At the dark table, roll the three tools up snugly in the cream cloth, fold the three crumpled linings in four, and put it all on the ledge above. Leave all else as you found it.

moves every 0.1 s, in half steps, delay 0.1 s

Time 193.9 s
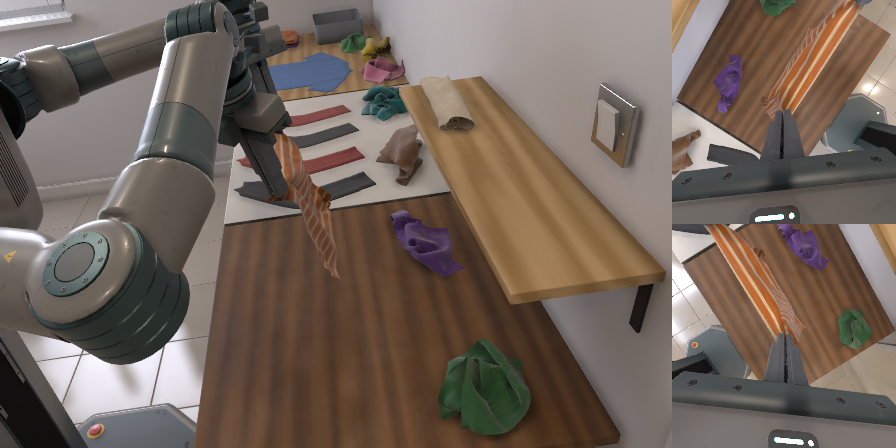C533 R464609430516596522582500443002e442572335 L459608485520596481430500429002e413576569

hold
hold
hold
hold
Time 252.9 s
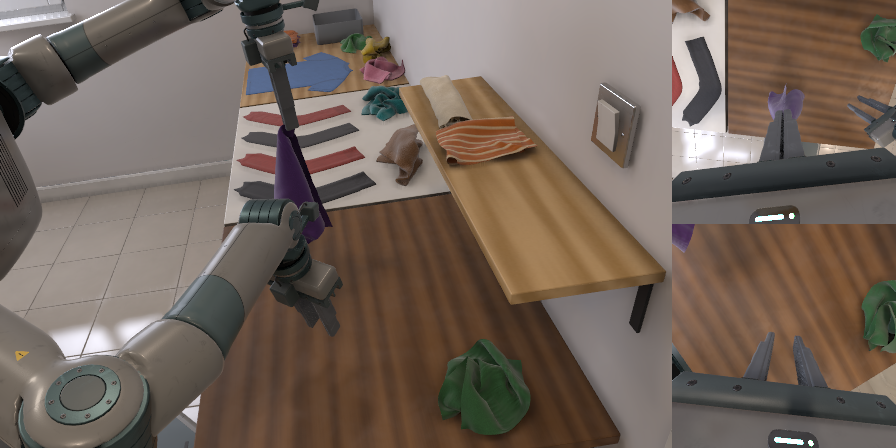C533 R477666417515596523582501443032e433597323 L469602481508600503534500406002e422552551

hold
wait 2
R498496502502498498500 L498498500500504500500
R496496504504496498500 L498496500500510500500
R495492508508494497500 L498496498500516500500
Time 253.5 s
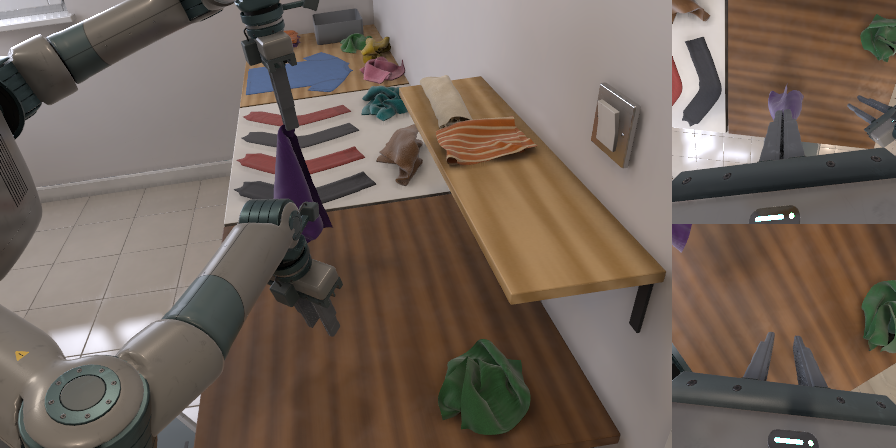C533 R477666417515596523582501443032e433597323 L469602481508600503534500406002e422552551

R495490510512490497500 L496496498500524500500
R497488514516488495500 L496496498500532500500
R497488516518484496500 L496496498500538500500
R496486518521484494500 L498494496500542500500
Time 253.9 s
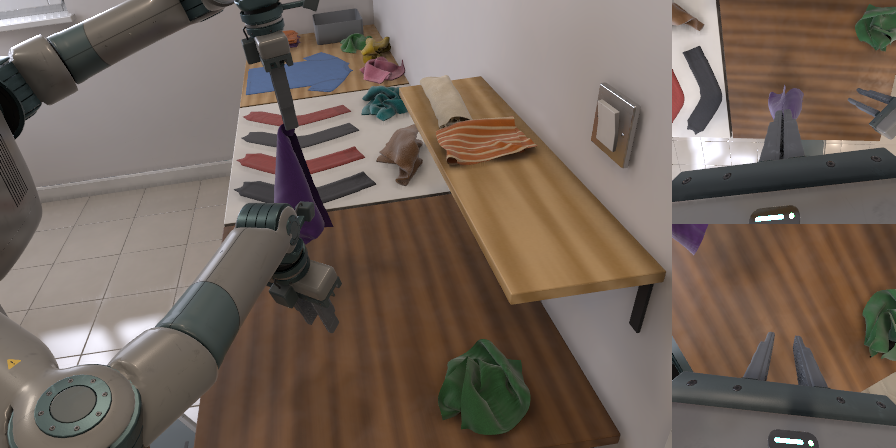C533 R476665418516594529585502447032e431598321 L469601481508600502522500402002e422552552

R496486518521482494500 L498494496500542500500
R496484518521482494500 L498494496500544500500
R494484520523482494503 L496494496500544500500
R494484520523482494500 L496494496500544500500
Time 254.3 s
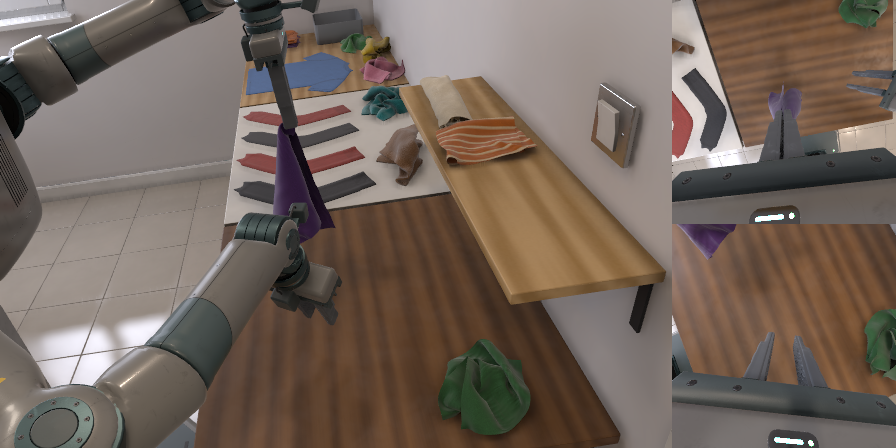C533 R476663421515590541590505456032e428600317 L469601480508600500498500400002e422553552

R494486520523484494500 L498494496500544500500
R496486520521482492500 L498494496498544500500
R496486518521484494500 L498494496498544500500
R496484518521482494500 L498494498500542500500
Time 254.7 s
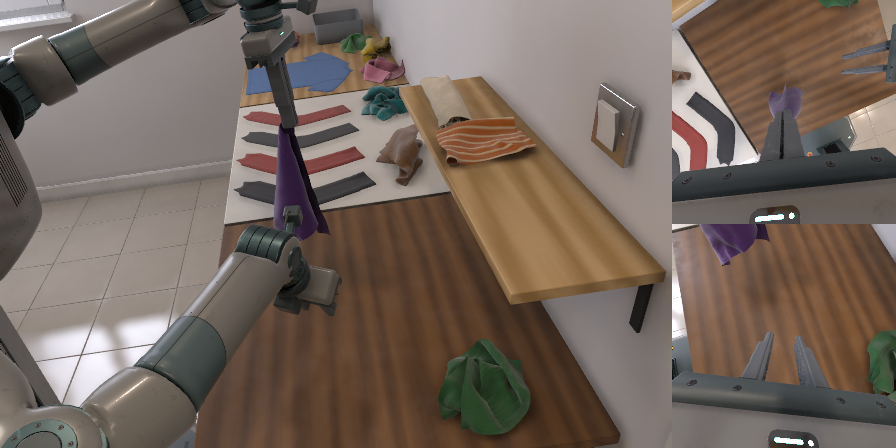C533 R475661424513584552593507465035e425603314 L469600479508600498477500403002e423554552

R496484518523482494500 L496496498500542500500
R494484520523482494500 L496496496500542500500
R494486520523482494500 L496496496500544500500
R496486520521484494500 L498494496500544498500
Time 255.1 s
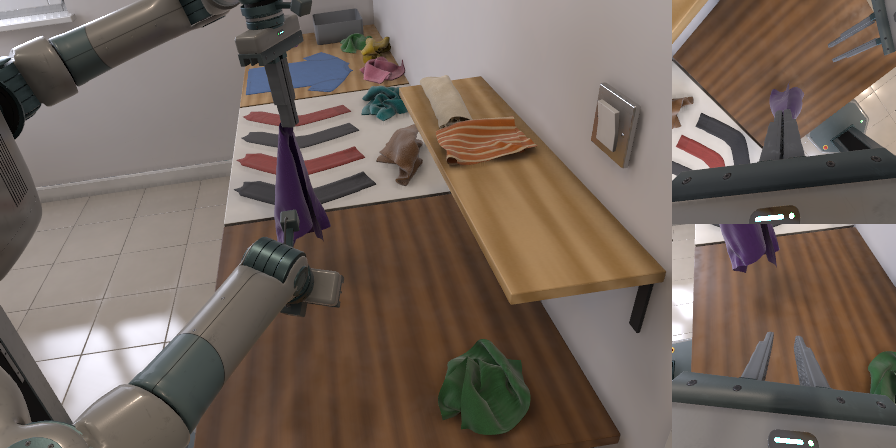C533 R475659427510576564597507477035e423605312 L469599479507600496451500413002e423555552

R496484520521484492500 L498494496500544498500
R494486520521482494500 L498494496500544500500e502502496
R496484518523482494500 L498494496500544500500e498488498
R494486520523482494500 L498494496500544500500e496478498
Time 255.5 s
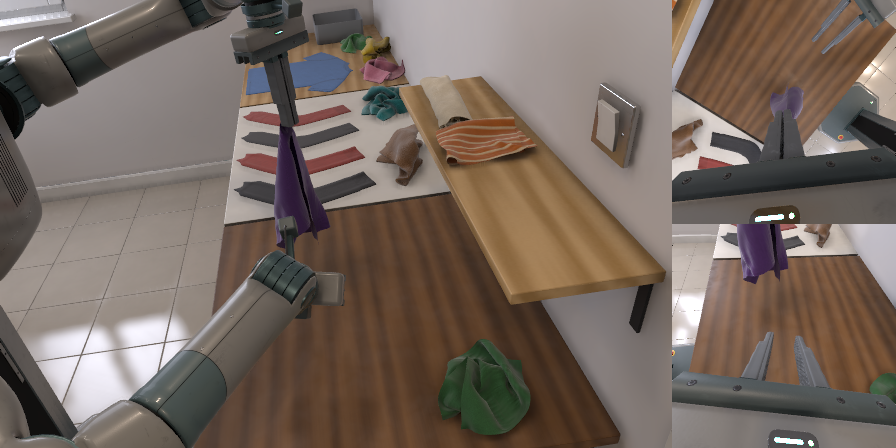C533 R475657430506568574599506487035e421609311 L469599478506600494431500428002e423556552

R496484520523482494500 L498494496500544500500
R494486520523482494500 L496494498498544500500
R496486518521484494500 L496494498498542500500
R496486518519486494500 L498494498498538500500
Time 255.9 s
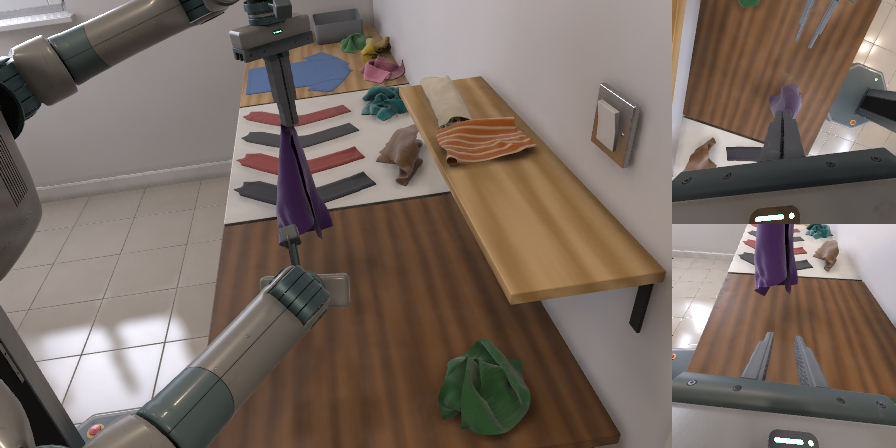C533 R474655433499558582600504498035e420614313 L469598477504600493415500447002e423553551

R497488516517488493500 L498494498500532500500
R495490512514490495500 L496496498500526500500
R495492508510492497500 L496496498500520500500
R495494506
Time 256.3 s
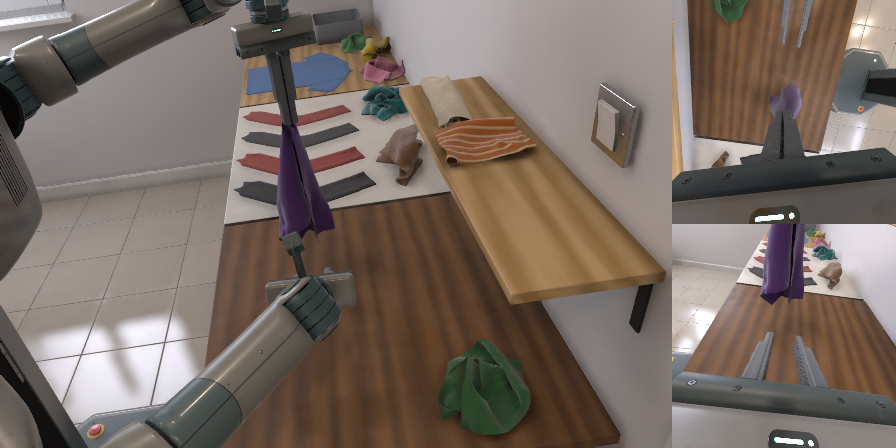C533 R474653436495549587600500506035e419619315 L469598476503600492406500465002e423554551

L498498500500506500500
hold
hold
hold
